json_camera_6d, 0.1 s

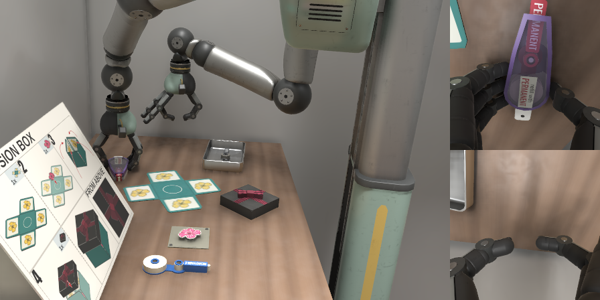R -138 -89 1410, -6 93 36, -97 3 -24, 24, tips 0 -22 129, 23 98 133, 0 20 130, -23 102 129. L -282 32 1256, -6 92 39, -97 4 -25, 48, tips 0 36 144, 23 -26 146, 0 -30 146, -23 -25 146. Base. Camera 504, 6 -94 -35
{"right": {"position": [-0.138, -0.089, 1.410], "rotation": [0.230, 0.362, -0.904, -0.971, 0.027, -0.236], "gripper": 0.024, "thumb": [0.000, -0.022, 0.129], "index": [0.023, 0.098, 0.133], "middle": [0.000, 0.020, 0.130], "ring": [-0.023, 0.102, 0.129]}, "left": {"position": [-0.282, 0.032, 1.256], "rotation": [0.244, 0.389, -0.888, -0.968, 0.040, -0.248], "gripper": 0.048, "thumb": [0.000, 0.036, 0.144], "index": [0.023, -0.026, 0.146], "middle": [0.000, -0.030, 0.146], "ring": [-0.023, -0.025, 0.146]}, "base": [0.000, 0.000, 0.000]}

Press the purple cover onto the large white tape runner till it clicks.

{"right": {"position": [-0.139, -0.089, 1.411], "rotation": [0.230, 0.360, -0.904, -0.971, 0.027, -0.236], "gripper": 0.024, "thumb": [0.000, -0.022, 0.129], "index": [0.023, 0.102, 0.129], "middle": [0.000, 0.021, 0.130], "ring": [-0.023, 0.103, 0.129]}, "left": {"position": [-0.281, 0.031, 1.257], "rotation": [0.238, 0.346, -0.907, -0.970, 0.034, -0.242], "gripper": 0.033, "thumb": [0.000, 0.009, 0.137], "index": [0.023, -0.012, 0.143], "middle": [0.000, -0.016, 0.143], "ring": [-0.023, -0.012, 0.142]}, "base": [0.000, 0.000, 0.000]}
